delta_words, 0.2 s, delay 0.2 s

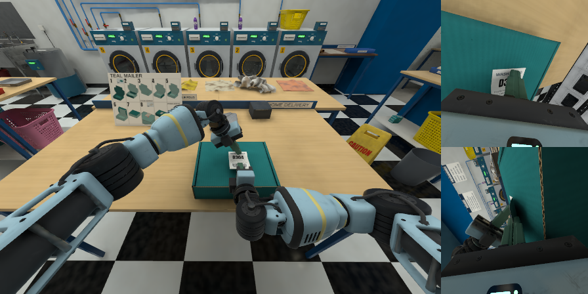R 71 410 347, 0 24 97, -1 97 -24, 0. L 72 414 435, 52 85 -1, 85 -52 -1, 0. Base. Head 0 42. Camera 514, 0 67 74, 100 0 0

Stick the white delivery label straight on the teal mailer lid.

R tipaway 0 open 1 L tipaway 0 B500500500
